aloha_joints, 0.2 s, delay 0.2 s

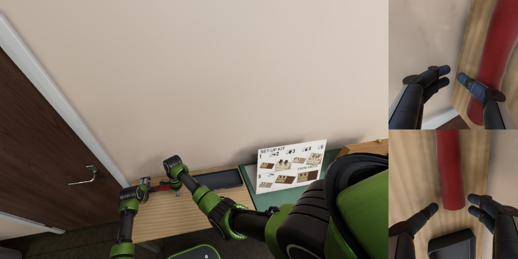R joints -24 15 67 13 -103 31, 499 -31 896, 26 -3 -96, 96 -12 26, 50, tips 0 -34 146, 12 33 146, -12 33 146. L joints -7 -3 84 9 -67 -3, 561 131 911, 78 -20 -59, -60 -3 -80, 11, tips 0 14 146, 12 -13 147, -12 -13 146. Torso joints 825. Base. Camera 107 -22 1828, 63 -19 -75, -29 -96 0
[-0.123, -0.051, 1.462, 0.158, -1.178, -0.054, 0.08, 0.000, 0.014, 0.146, 0.012, -0.013, 0.147, -0.012, -0.013, 0.146, -0.415, 0.261, 1.173, 0.220, -1.805, 0.545, 0.40, 0.000, -0.034, 0.146, 0.012, 0.033, 0.146, -0.012, 0.033, 0.146, 0.825, 0.000, 0.000, 0.000]

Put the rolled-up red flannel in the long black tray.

[-0.124, -0.063, 1.477, 0.159, -1.172, -0.054, 0.16, 0.000, 0.023, 0.148, 0.012, -0.013, 0.147, -0.012, -0.014, 0.146, -0.408, 0.306, 1.063, 0.223, -1.770, 0.521, 0.32, 0.000, -0.026, 0.144, 0.012, 0.027, 0.146, -0.012, 0.027, 0.146, 0.824, 0.000, 0.000, 0.000]
